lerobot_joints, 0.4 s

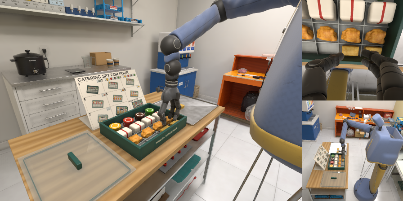R joints 91 36 -120 123 -65 -16 -100, 556 -161 91, 0 0 -100, 6 -100 0, 51, tips 0 -37 177, 15 35 179, -15 39 179. Torso joints 864. Base. Camera 132 407 471, 65 -66 -37, -71 -71 3
{"j1.pos": 90.6, "j2.pos": 36.4, "j3.pos": -119.9, "j4.pos": 123.4, "j5.pos": -64.7, "j6.pos": -15.8, "j7.pos": -100.2, "grip.pos": 34, "thumb_x.pos": 0.0, "thumb_y.pos": -36.9, "thumb_z.pos": 176.7, "index_x.pos": 15.2, "index_y.pos": 34.7, "index_z.pos": 178.5, "middle_x.pos": -15.2, "middle_y.pos": 38.7, "middle_z.pos": 178.7, "t1.pos": 864.0, "forward.pos": 0.0, "left.pos": 0.0, "turn_left.pos": 0.0}

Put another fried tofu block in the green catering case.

{"j1.pos": 94.1, "j2.pos": 44.2, "j3.pos": -120.9, "j4.pos": 121.6, "j5.pos": -64.2, "j6.pos": -12.1, "j7.pos": -109.1, "grip.pos": 35, "thumb_x.pos": 0.0, "thumb_y.pos": -38.2, "thumb_z.pos": 176.7, "index_x.pos": 15.2, "index_y.pos": 37.0, "index_z.pos": 178.5, "middle_x.pos": -15.2, "middle_y.pos": 37.3, "middle_z.pos": 178.7, "t1.pos": 863.5, "forward.pos": 0.0, "left.pos": 0.0, "turn_left.pos": 0.0}
